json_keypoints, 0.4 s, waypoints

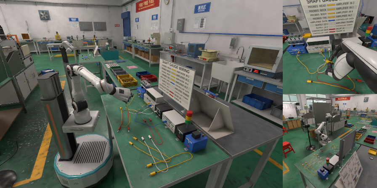R 517 -134 1009, 3 62 -78, 100 -2 3, 0, tips 24 52 154, 26 80 156, 9 64 88, -15 61 79, -31 60 72. Base. Camera 606 -1226 1554, 4 91 -42, 100 -4 0
{"arm": {"points": [513.0, -209.0, 1102.1, 506.7, -133.8, 1008.3, 526.7, -134.1, 1008.8], "thumb": [23.9, 52.2, 154.2], "index": [25.9, 79.5, 156.4], "middle": [9.3, 64.3, 88.5], "ring": [-14.6, 61.2, 79.2], "little": [-31.4, 59.8, 72.0]}, "base": [0.0, 0.0, 0.000]}

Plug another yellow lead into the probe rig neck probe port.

{"arm": {"points": [505.2, -269.3, 1163.0, 517.1, -182.1, 1080.8, 536.6, -186.6, 1081.3], "thumb": [25.9, 64.2, 149.1], "index": [27.9, 68.5, 150.3], "middle": [9.4, 64.4, 88.5], "ring": [-15.0, 61.7, 78.9], "little": [-30.8, 59.7, 72.0]}}
